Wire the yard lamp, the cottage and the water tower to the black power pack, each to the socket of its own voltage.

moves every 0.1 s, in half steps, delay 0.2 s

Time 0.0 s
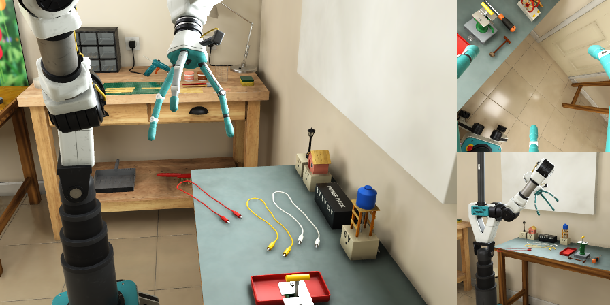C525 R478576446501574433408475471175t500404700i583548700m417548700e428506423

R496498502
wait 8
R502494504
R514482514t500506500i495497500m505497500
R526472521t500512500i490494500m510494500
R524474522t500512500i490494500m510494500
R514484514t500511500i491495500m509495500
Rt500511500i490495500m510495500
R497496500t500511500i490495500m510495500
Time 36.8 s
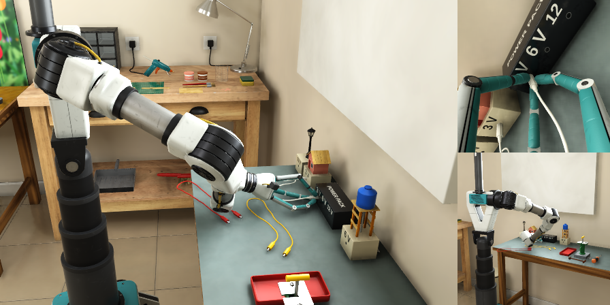C525 R566670535593533515468594495007t500487698i506504699m493505698e492593452

Ri494497498
Rt500504499
Rt500503499i496498498m504498498
R489498501t500501500i499499500m501499500
R484498500t500499500i501500500m499500500e493508492
R477496500t500499500i501501500m499501500e487514484
R471494497t500498500i502501500m498501500e485518480
R467486496t500498500i502501500m498502500e486510479
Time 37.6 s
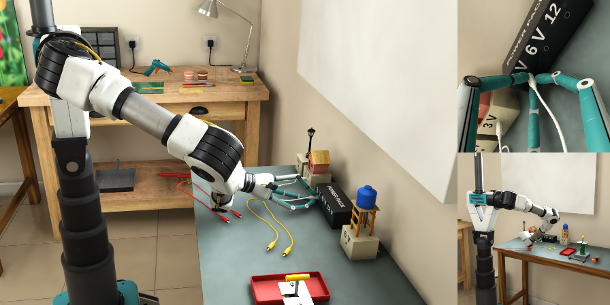C525 R565670535593533515468594495010t500485699i508505699m491506699e491594451

R464480497500502500500t500499500m498501500
R470472499499514504500i505503500m496502500
R476470501500526510500i505503500m496502500
R483470499499538514500t500500501
R484470495499542517500i502501500
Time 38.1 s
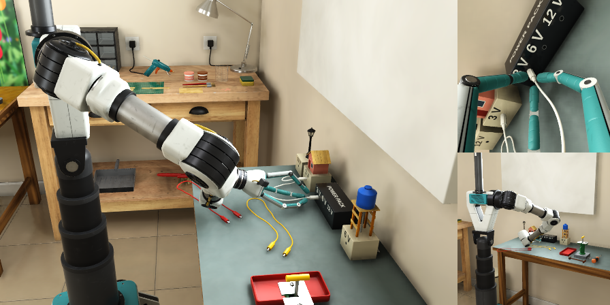C525 R558666534593535509465594497018t500483699i513508699m487508699e490596450

R483472489501544518500
R483472486502544520500t500499500
R484472482503544518500m499500501e511502534
R486474476503544518500e515490535
R487474471505544517500e515488530
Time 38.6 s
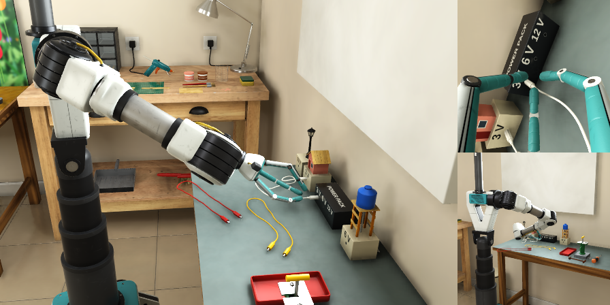C525 R555662529586548481454588511022t500483699i515509699m486509699e492598458

R488476470505544517500
R488478467507544516500
R489478463509544515500
R490480458510546516500
R490482456510544516500
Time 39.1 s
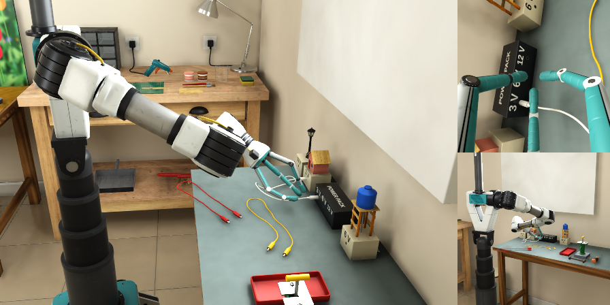C525 R552658521569559459450581531022t500482699i515509699m485509700e493597463

R490484456511544514500e501496498
R491486454511544512500e509476492
R492486452512544510500e514458489
R493486451514544511500e515452481
R493488451515544510500e510458478
